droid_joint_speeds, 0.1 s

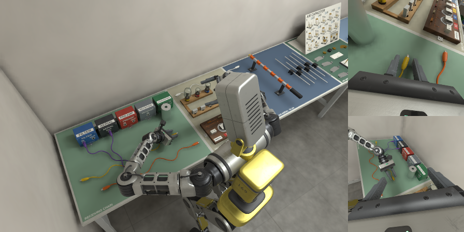R joints 55 42 -12 140 -101 90 2, 375 -110 303, 59 66 -47, 81 -47 35, 110. L joints 76 51 -98 105 -56 33 -60, 426 56 24, 6 -81 -59, -100 -7 0, 34. Torso joints 327. Base. Camera -154 532 1156, 47 -39 -79, -63 -78 1

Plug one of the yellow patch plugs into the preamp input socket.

[-0.01, 0.00, 0.01, 0.00, 0.00, 0.00, 0.00, 0.00, -0.05, -0.02, 0.00, -0.04, 0.00, -0.02, -0.05, 0.69, 0.000, 0.000, 0.000, 0.00]
